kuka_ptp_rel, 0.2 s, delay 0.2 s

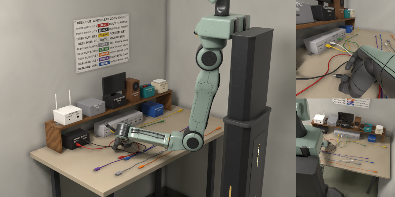R joints -27 3 96 -51 -89 123, 583 52 800, 56 -4 -83, 3 -100 7, 7, tips 22 37 129, 24 75 131, 8 53 90, -13 48 79. Torso joints 644. Base. Camera -765 1601 1760, 56 -76 -32, -80 -59 0

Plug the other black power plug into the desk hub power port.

PTP_REL {A1 0.15, A2 0.38, A3 -2.12, A4 -0.03, A5 1.15, A6 1.19}
GRIP(7.6)
